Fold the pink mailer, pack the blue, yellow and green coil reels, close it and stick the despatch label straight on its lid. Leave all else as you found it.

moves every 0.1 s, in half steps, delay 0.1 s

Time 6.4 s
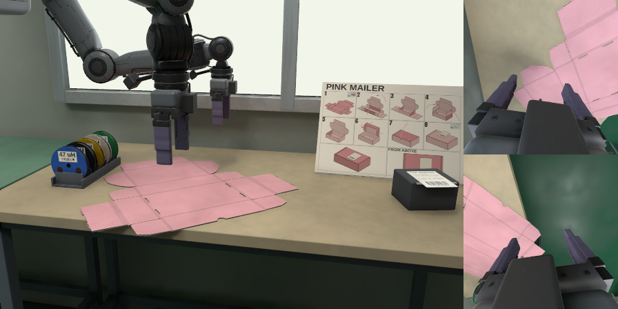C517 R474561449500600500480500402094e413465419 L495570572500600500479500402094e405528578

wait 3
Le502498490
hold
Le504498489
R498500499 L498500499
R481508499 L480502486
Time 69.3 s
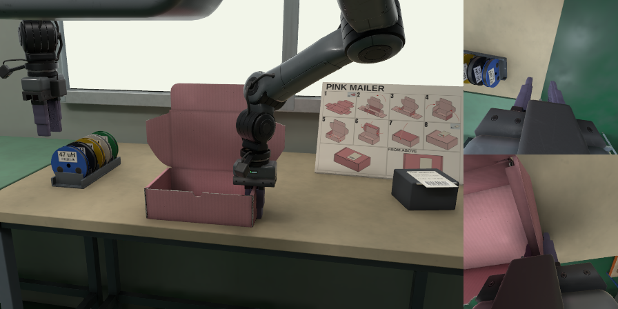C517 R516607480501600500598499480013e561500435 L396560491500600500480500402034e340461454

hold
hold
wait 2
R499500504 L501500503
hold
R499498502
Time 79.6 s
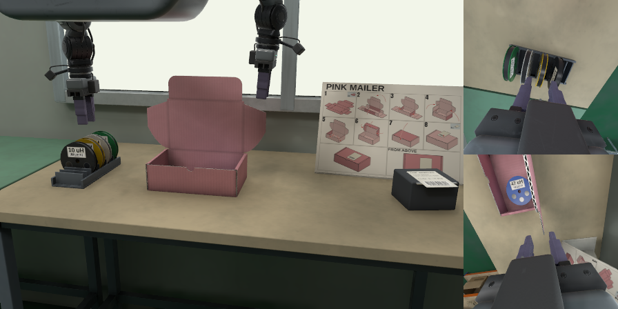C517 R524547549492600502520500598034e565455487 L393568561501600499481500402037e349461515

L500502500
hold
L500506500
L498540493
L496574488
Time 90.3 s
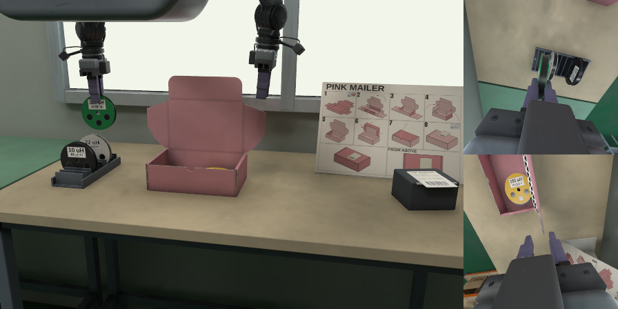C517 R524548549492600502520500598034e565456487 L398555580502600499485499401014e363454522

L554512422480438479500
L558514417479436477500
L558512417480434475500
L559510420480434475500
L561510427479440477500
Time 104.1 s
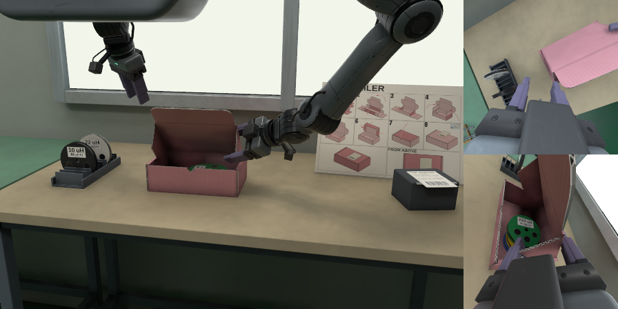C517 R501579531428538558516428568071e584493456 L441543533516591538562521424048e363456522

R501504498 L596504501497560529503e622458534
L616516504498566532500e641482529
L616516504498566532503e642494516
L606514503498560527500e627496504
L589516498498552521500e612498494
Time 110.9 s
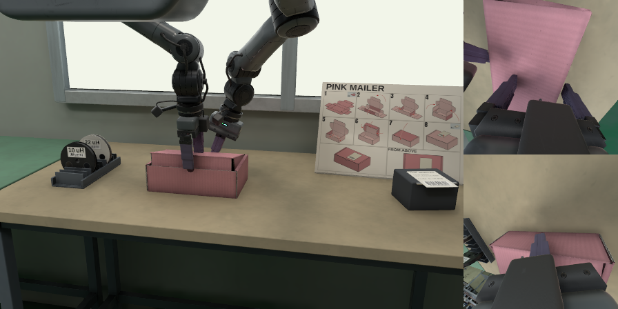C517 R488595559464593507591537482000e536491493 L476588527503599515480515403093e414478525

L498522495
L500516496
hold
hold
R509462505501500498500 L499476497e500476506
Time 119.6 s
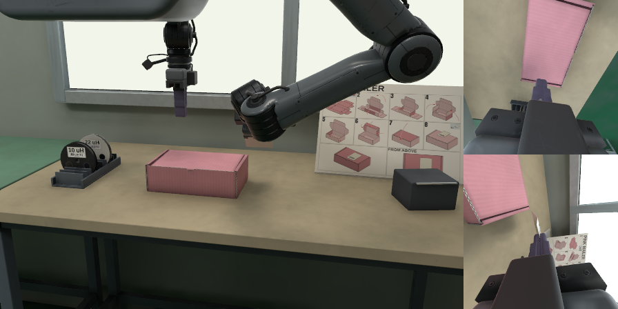C517 R513564521514550586509413549000e570519443 L466560543500600500480500402000e402458529

R387498536501506498500e351606481 L516508502
R392500535501506498500e347588473 L530518505
R417510526e376558476 L537522504500502500500
R444520517502504501500e417532476 L539522504
R473536509e450518468 L541522505
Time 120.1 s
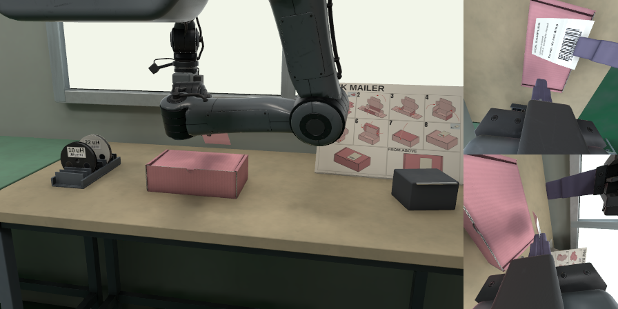C517 R486566529519550585511413549000e536539436 L473564544500600500479500402000e411461528

R489550502e470514456 L538522506
R497550492e481512454 L536522506500502500500
R497542486e491506469 L536522506
R497538486 L536522506
R498538489 L535528503
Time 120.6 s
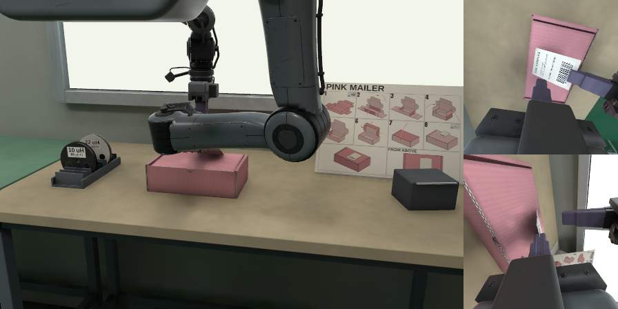C517 R483577528520550585512413548000e530542428 L482569545500600500478500402000e420466525

R498538489 L519564495
R496536488 L503596486
R497522492 L495582485
R499506497498500499522 L497546492
R502490505 L497524501
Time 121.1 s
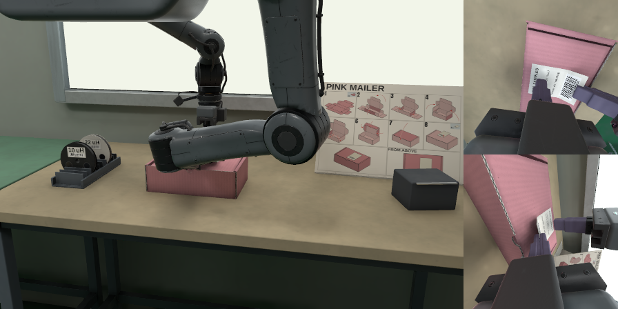C517 R482586525519549585511413548000e530542425 L486587543500600500478500402000e429479520

R503482510 L498518499
L499512497
R501494503
R496494481
R493490458 L498508495
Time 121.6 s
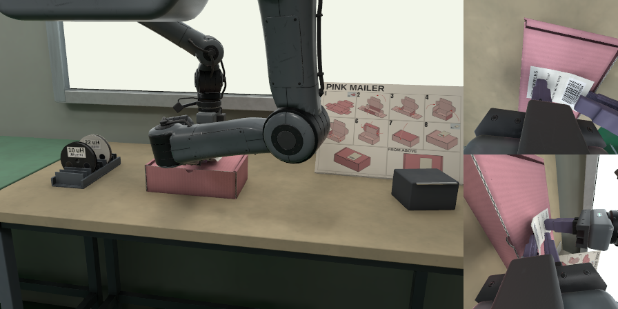C517 R482583526520550584511413549022e530542425 L486589544500600501478500402000e429480519

R498488454e504502463 L498496495
R511482461e506502451 L498484489
R540474468e522496438 L495482474
R570464474e550488442 L491492462e478486513
R587460474 L492506460e484496507
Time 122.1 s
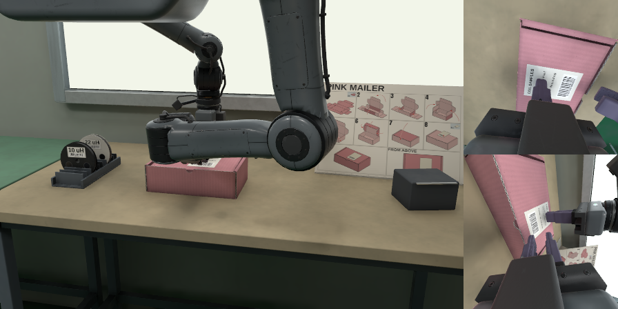C517 R486579517519550584511413549022e532542415 L485587541500600500478500402000e426478521

R591458475 L494514470e493506502
R590458477 L498516484
R586462478 L498516493
R553476486 L499512497
R517492496
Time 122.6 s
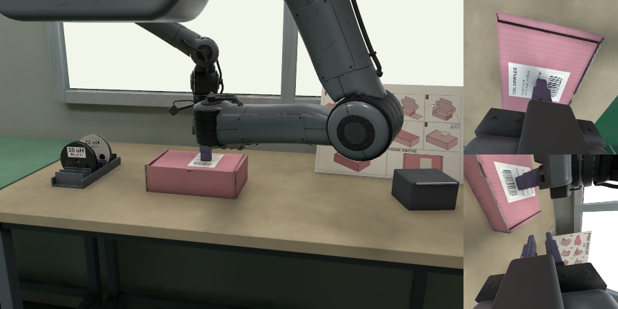C517 R512567510519550584511413549022e557532405 L484590534500600500478500402000e424479522

L498496495
L499484491
L496482477
L491492462
L490506460
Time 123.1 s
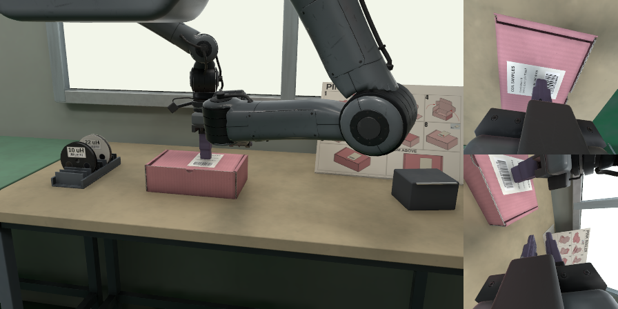C517 R512567510519550585511413549022e557532405 L483587531500600500478500402000e422477523

L493514469
L496516483
L498516495
L498512499
L498506499
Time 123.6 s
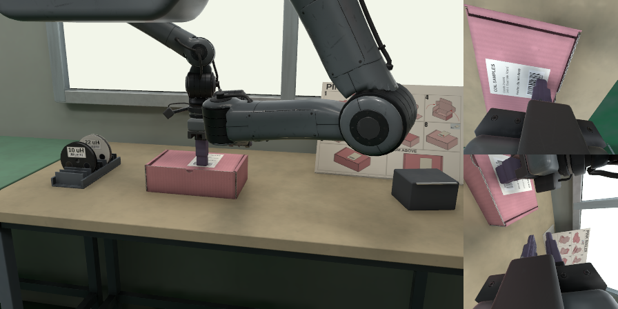C517 R512567509519550584511413549022e557532405 L482590525500600500478500402000e421479523

L493478502
L485446505500502500512e481458516
L465434512
L442442516500500500526
L422448519
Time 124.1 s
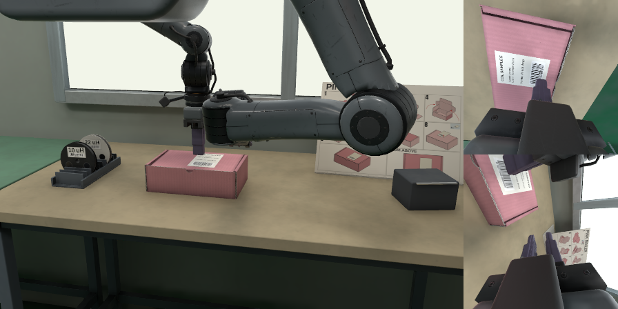C517 R512567510519550585511413549022e557532405 L478581526500600501477501403000e416472526

L412446522500500500540
L408446522e406454511
L413450520e414454505
L446470511
L483490504
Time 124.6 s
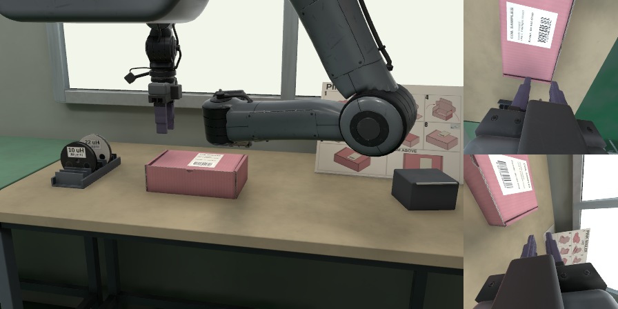C517 R512567509519550584511413549022e557533405 L455566531500600501478501403040e391461529

hold
hold
hold
hold
hold
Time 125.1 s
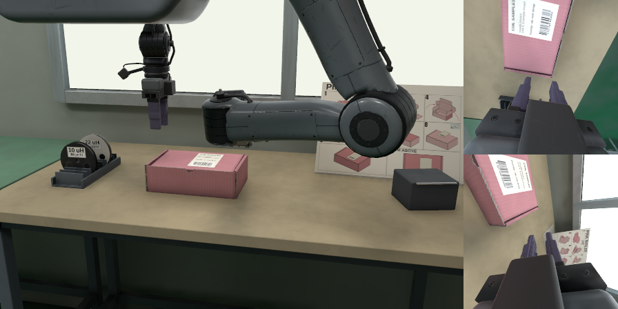C517 R512567509519550584511413549022e557533405 L453565532500600501478501403040e389459529

hold
hold
hold
hold
hold
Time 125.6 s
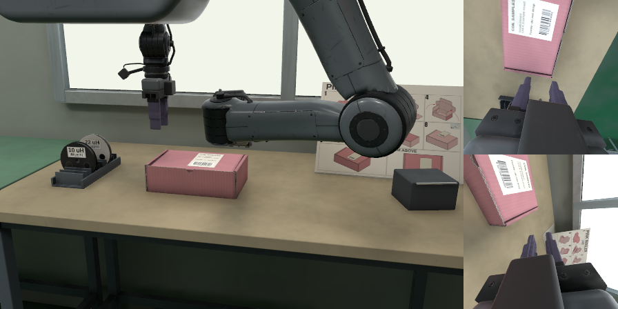C517 R512567509519550584511413549022e557533405 L453565532500600501478501403040e389459529

hold
hold
hold
hold
hold
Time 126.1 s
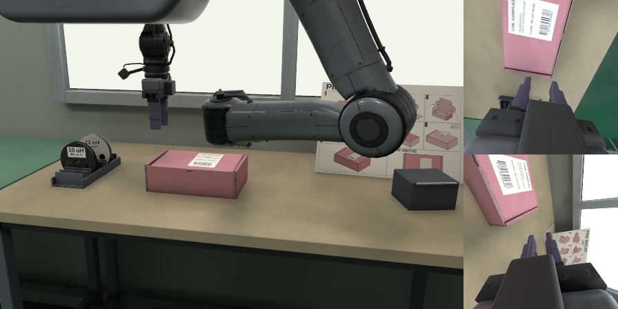C517 R512567509519550584511413549022e557533405 L453565532500600501478501403040e389459529

done
